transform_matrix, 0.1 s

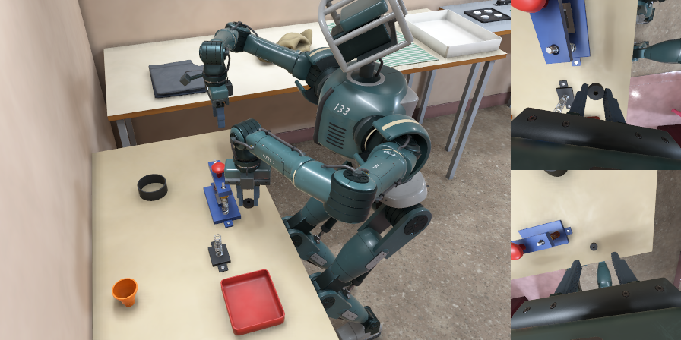R 410 -156 987, -1 0 -100, 0 -100 0, 55. L 404 143 913, 0 0 -100, -95 31 0, 28. Base. Camera 614 945 1691, -21 -74 -63, -96 28 -1
right matrix: 1.000 0.000 -0.009 0.410 0.000 -1.000 -0.002 -0.156 -0.009 0.002 -1.000 0.987; gripper: 0.055
left matrix: -0.309 -0.951 0.003 0.404 -0.951 0.309 0.002 0.143 -0.003 -0.003 -1.000 0.913; gripper: 0.028
base: 0.000 0.000 0.000

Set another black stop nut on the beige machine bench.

right matrix: 1.000 0.000 -0.009 0.421 0.000 -1.000 -0.003 -0.114 -0.009 0.003 -1.000 0.986
left matrix: -0.415 -0.910 -0.004 0.386 -0.910 0.415 0.005 0.170 -0.003 0.006 -1.000 0.882; gripper: 0.018
